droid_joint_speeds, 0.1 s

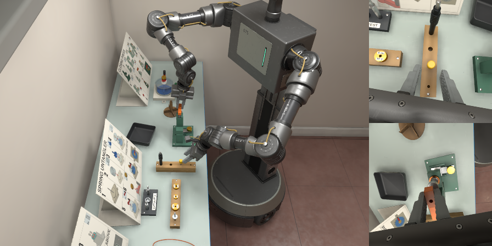R joints 93 17 -116 121 -72 -16 134, 427 -159 209, 12 -7 -99, -84 52 -14, 16. L joints 59 29 -95 98 -31 -39 91, 534 75 102, 44 -37 -82, -65 -76 0, 39. Torso joints 856. Base. Camera 1102 979 1404, -37 -60 -71, -85 52 1

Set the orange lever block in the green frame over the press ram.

[-0.04, -0.02, -0.01, -0.03, 0.01, -0.04, -0.01, 1.00, 0.00, 0.00, 0.00, 0.01, 0.00, 0.00, 0.00, 0.65, 0.000, 0.000, 0.000, 0.00]
